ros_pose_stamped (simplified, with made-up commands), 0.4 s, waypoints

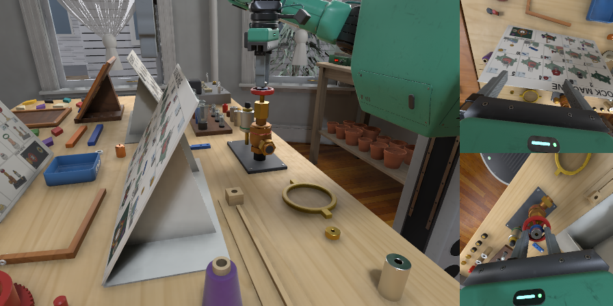R 381 -129 225, -1 0 -100, 54 84 -1, 31. L 632 92 320, 0 0 -100, 0 -100 0, 110. Base. Camera 607 578 344, -18 -90 -40, -98 20 0
right_pose: {position: {x: 0.3813, y: -0.1293, z: 0.2249}, orientation: {x: -0.282, y: -0.960, z: 0.003, w: 0.004}}
right_gripper: {position: 0.0315}
left_pose: {position: {x: 0.6323, y: 0.0919, z: 0.3197}, orientation: {x: -1.000, y: -0.001, z: -0.001, w: 0.001}}
left_gripper: {position: 0.1100}
base: {forward: 0.0000, left: 0.0000, turn_left: 0.000}

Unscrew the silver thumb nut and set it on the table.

right_pose: {position: {x: 0.3809, y: -0.1291, z: 0.2256}, orientation: {x: -0.612, y: -0.791, z: 0.003, w: -0.001}}
left_pose: {position: {x: 0.6322, y: 0.0922, z: 0.3198}, orientation: {x: -1.000, y: -0.001, z: -0.002, w: 0.001}}
base: {forward: 0.0000, left: 0.0001, turn_left: 0.000}
